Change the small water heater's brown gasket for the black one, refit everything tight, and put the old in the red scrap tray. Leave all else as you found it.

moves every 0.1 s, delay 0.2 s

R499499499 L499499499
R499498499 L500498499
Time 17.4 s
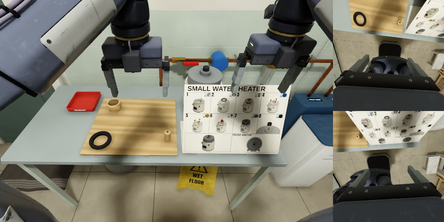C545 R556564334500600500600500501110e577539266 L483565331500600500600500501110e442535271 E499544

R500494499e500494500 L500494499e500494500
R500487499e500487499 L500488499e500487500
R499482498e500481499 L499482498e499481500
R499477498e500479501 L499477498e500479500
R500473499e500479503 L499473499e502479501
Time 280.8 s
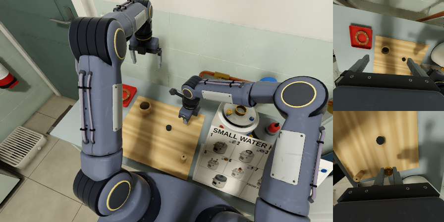C556 R528668355500600500541500591023e582574306 L477629404500600500596500473110e465552328 E520556

R543468499500473499500e529491479
R544469498500473500500e528493478
R545469498500473500500e526494477
R547471496500473500500
R548474495500473500500
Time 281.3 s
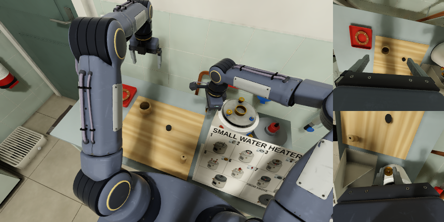C556 R548652355500600500496500600023e595570296 L477629404500600500596500473110e465552328 E520556

R549477492500473500500
R548481490500473499500
R550485489500473499500
R549489490500473500500e520505479
R543497491500477500500e518509484
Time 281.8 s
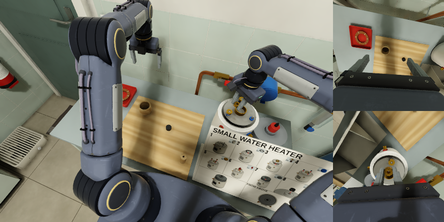C556 R574638351500600500447499585023e607566281 L477629404500600500596500473110e465552328 E520556

R532506492500482500500e514510490
R519514495500487499500
R507518498500493499500
R501513499500497500500
R499504499500499500500
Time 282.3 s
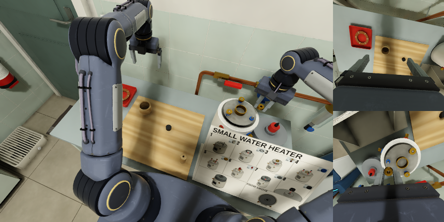C556 R595640348500600500419500558023e616570273 L477629404500600500596500473110e464552328 E520556

hold
hold
hold
hold
R499505499
R499511499
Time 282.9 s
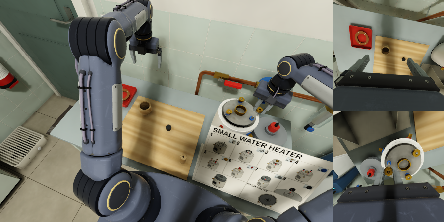C556 R595642347500600500418500557023e617571273 L477629404500600500596500473110e465552328 E520556

R499516499
R499517499
R500515499
R500511499
R499509499
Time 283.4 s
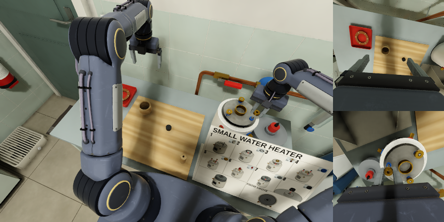C556 R594650347500600500418500557023e618574275 L477629404500600500596500473110e465552328 E520556

R499508499
R500507499
R500507499
hold
R500500499
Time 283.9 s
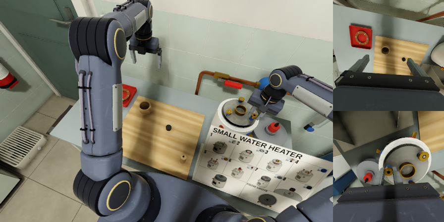C556 R594654348500600500418500557023e618575275 L477629404500600500596500473110e465552328 E520556

hold
hold
R500500499500525500500e499499501
R500500499500549500500
R500500499500557500500
R500500499500559500500
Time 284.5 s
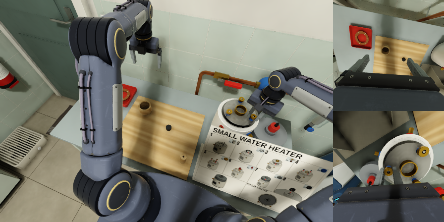C556 R594655348500600500434500576023e618576276 L477629404500600500596500473110e465552328 E520556

R500500499500560500500e492491503
R500500499500559500500
R500500498500559500500
R500500498500558500500
R500500498500560500500e490492504
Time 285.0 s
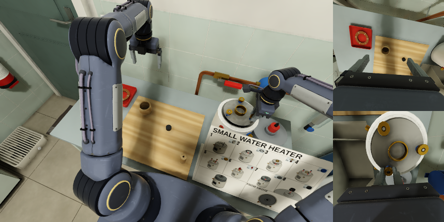C556 R594656348500600500538500593023e613569276 L477629404500600500596500473110e465552328 E520556

R500500498500559500500
R500500498500559500500
R500500498499558500500
R500500498499559500500e490493505
R500500498500558500500
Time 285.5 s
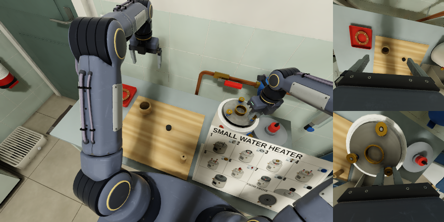C556 R594655348500600500600500506023e607563277 L477629404500600500596500473110e465552328 E520556

R500500498500559500500
R499500498500559500500
R499500498500559500500e489495505
R499500498500559500500
R499500498500559500500
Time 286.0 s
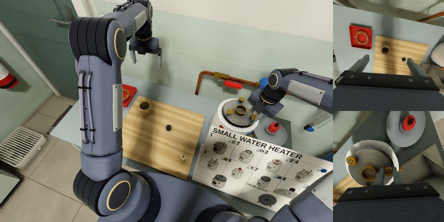C556 R595656348500600500551500414023e601558279 L477629404500600500596500473110e465552328 E520556

R499500498500559500500
R499500498500559500500
R499500499500555500514
R499500499500534500513
R499500499500511500500
